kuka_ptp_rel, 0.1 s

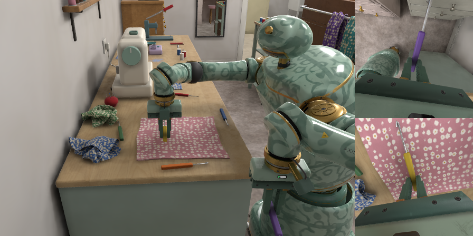R joints 115 2 -74 73 134 -132 31, 605 31 179, 0 0 -100, -100 2 0, 13. L joints 95 105 -49 131 155 -128 -21, 379 432 213, -1 -1 -100, 99 -13 -1, 13. Torso joints 66. Base. Camera 622 902 686, -6 -89 -46, -100 7 0

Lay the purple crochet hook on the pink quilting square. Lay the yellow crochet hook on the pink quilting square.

R: PTP_REL {A1 -1.54, A2 -0.49, A3 0.14, A4 -0.60, A5 -2.13, A6 0.69, A7 -0.97}
R: GRIP(9.2)
L: PTP_REL {A1 -0.04, A2 -0.08, A3 -0.04, A4 -0.08, A5 -0.06, A6 -0.01, A7 -0.01}
L: GRIP(8.5)
